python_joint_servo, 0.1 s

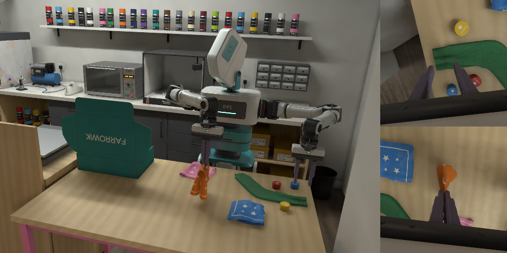R joints 110 3 -102 54 -71 90 53, 568 -20 177, 7 0 -100, -5 -100 0, 3. L joints 111 68 -107 96 -82 91 27, 455 403 103, 0 0 -100, 1 -100 0, 49. Torso joints 328. Base. Camera 1767 224 747, -92 -24 -32, -27 96 4
right.servo_j([1.918, 0.049, -1.788, 0.951, -1.231, 1.573, 0.922])
right.gripper.move(0.003)
left.servo_j([1.930, 1.185, -1.874, 1.675, -1.437, 1.587, 0.478])
left.gripper.move(0.049)
torso.move(0.328)
base.move(0.000, 0.000, 0.000)

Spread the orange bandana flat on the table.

right.servo_j([1.915, 0.049, -1.786, 0.943, -1.251, 1.562, 0.832])
right.gripper.move(0.000)
